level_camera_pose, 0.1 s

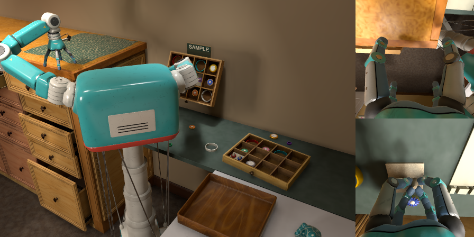R -198 998 1792, 0 100 0, -96 0 -26, 9, tips 0 -15 123, 15 0 122, 0 8 118, -7 0 118. L -611 560 1555, 0 100 0, 97 0 26, 126, tips 0 73 123, 73 0 123, 0 -73 123, -73 0 123. Base. Camera 1021, -1 50 87, 100 2 0
R451749698500600500404500474009t500500500i500500500m500500500r500500500 L347640639500600500597500526126t500500500i500500500m500500500r500500500 B500500500

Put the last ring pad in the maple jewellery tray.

R448749694500600500404500474000t500507497i489500495m500497498r503500498
